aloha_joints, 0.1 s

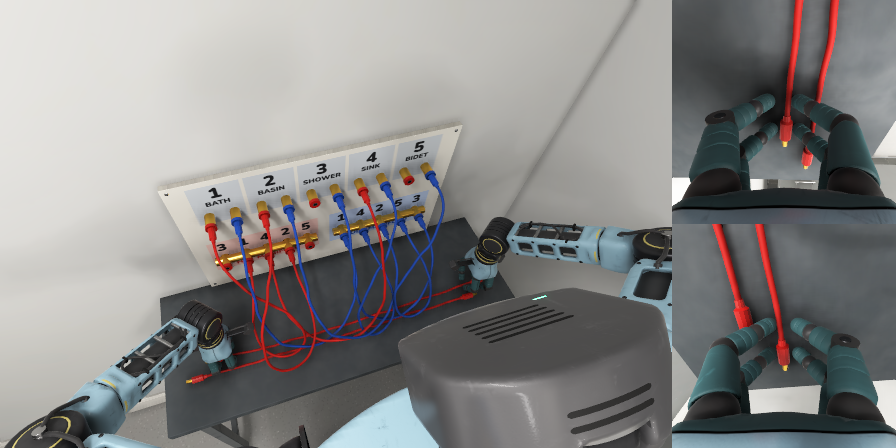R joints 76 66 -114 97 78 -54 41, 411 -360 15, 0 0 -100, 100 -9 0, 14, tips 19 -15 131, 19 15 131, -19 18 131, -19 -16 131. L joints 61 65 -96 101 69 -61 44, 404 313 15, 1 0 -100, -100 -2 -1, 16, tips 19 15 131, 19 -17 131, -19 -15 131, -19 18 131. Torso joints 834. Base. Camera 53 144 970, 55 -18 -82, -29 -96 1
[1.065, 1.127, -1.683, 1.770, 1.205, -1.066, 0.772, 0.15, 0.019, 0.015, 0.131, 0.019, -0.017, 0.131, -0.019, -0.015, 0.131, -0.019, 0.018, 0.131, 1.322, 1.160, -1.992, 1.684, 1.361, -0.941, 0.707, 0.12, 0.019, -0.015, 0.131, 0.019, 0.015, 0.131, -0.019, 0.018, 0.131, -0.019, -0.016, 0.131, 0.834, 0.000, 0.000, 0.000]

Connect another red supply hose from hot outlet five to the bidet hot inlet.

[1.061, 1.119, -1.686, 1.759, 1.205, -1.061, 0.769, 0.07, 0.019, 0.011, 0.131, 0.019, -0.012, 0.131, -0.019, -0.010, 0.131, -0.019, 0.015, 0.131, 1.311, 1.148, -1.995, 1.668, 1.364, -0.929, 0.704, 0.04, 0.019, -0.010, 0.131, 0.019, 0.010, 0.131, -0.019, 0.013, 0.131, -0.019, -0.011, 0.131, 0.833, 0.000, 0.000, 0.000]
